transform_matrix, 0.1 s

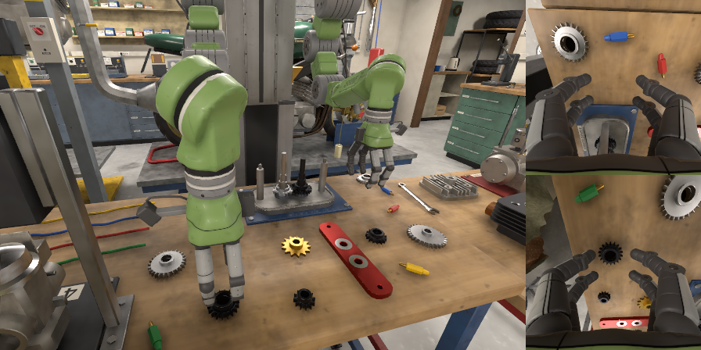R 636 -236 59, 0 0 -100, -100 1 0, 48, tips 18 -32 147, 18 32 147, -18 32 147, -18 -32 147. L 385 179 58, 0 0 -100, 100 0 0, 63, tips 18 39 147, 18 -39 147, -18 -39 147, -18 39 147. Base. Camera 927 -246 363, -87 22 -43, 25 97 0
right matrix: -0.005 -1.000 0.002 0.636 -1.000 0.005 0.002 -0.236 -0.002 -0.001 -1.000 0.059; gripper: 0.048; thumb: 0.018 -0.032 0.147; index: 0.018 0.032 0.147; middle: -0.018 0.032 0.147; ring: -0.018 -0.032 0.147
left matrix: 0.000 1.000 0.002 0.385 1.000 0.000 -0.001 0.179 -0.001 0.002 -1.000 0.058; gripper: 0.063; thumb: 0.018 0.039 0.147; index: 0.018 -0.039 0.147; middle: -0.018 -0.039 0.147; ring: -0.018 0.039 0.147
base: 0.000 0.000 0.000

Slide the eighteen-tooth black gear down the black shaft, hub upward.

right matrix: -0.005 -1.000 0.002 0.637 -1.000 0.005 0.002 -0.236 -0.002 -0.002 -1.000 0.056; thumb: 0.018 -0.033 0.147; middle: -0.018 0.033 0.147; ring: -0.018 -0.033 0.147
left matrix: 0.000 1.000 0.002 0.384 1.000 0.000 -0.001 0.179 -0.001 0.002 -1.000 0.058; thumb: 0.018 0.040 0.147; index: 0.018 -0.039 0.146; middle: -0.018 -0.039 0.146; ring: -0.018 0.039 0.146
